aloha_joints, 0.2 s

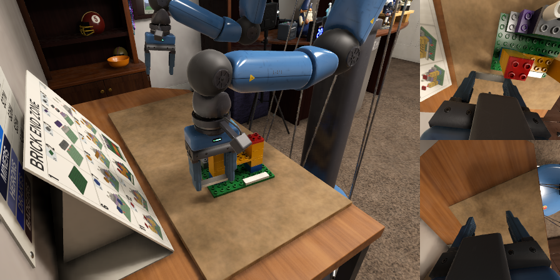R joints 13 4 115 0 -110 91, 460 -302 144, 15 -3 -99, -96 24 -15, 70. L joints 1 20 80 0 -100 -100, 560 226 74, 1 0 -100, -99 15 -1, 63. Torso joints 740. Base. Camera 776 605 446, -41 -74 -54, -86 51 -4
[0.018, 0.351, 1.402, -0.004, -1.745, -1.738, 0.67, 0.227, 0.062, 2.009, 0.003, -1.921, 1.586, 0.75, 0.740, 0.000, 0.000, 0.000]

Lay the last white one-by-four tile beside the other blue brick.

[0.023, 0.257, 1.508, 0.000, -1.768, -1.726, 0.56, 0.227, 0.063, 2.007, 0.003, -1.920, 1.586, 0.75, 0.740, 0.000, 0.000, 0.000]
